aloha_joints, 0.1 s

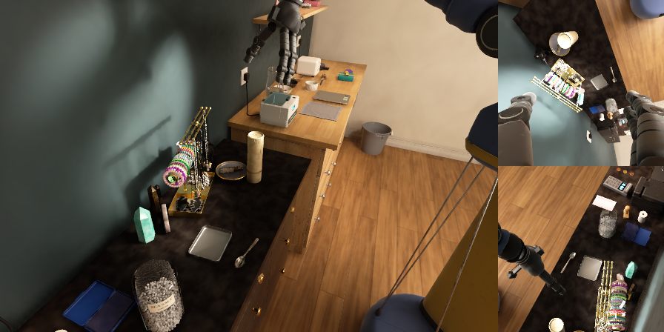R joints -11 109 23 123 -72 7 31, 636 -538 1307, 37 0 -93, -21 97 -8, 152, tips 0 -92 177, 15 90 178, -15 90 178. Torso joints 839. Camera 1010 261 1540, -32 -77 -56, -93 37 3
[-0.188, 1.907, 0.404, 2.152, -1.263, 0.130, 0.532, 1.00, 0.000, -0.092, 0.177, 0.015, 0.090, 0.178, -0.015, 0.090, 0.178, 0.839]

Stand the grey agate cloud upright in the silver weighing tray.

[-0.113, 1.854, 0.343, 2.149, -1.270, 0.110, 0.444, 1.00, 0.000, -0.092, 0.177, 0.015, 0.090, 0.178, -0.015, 0.090, 0.178, 0.840]
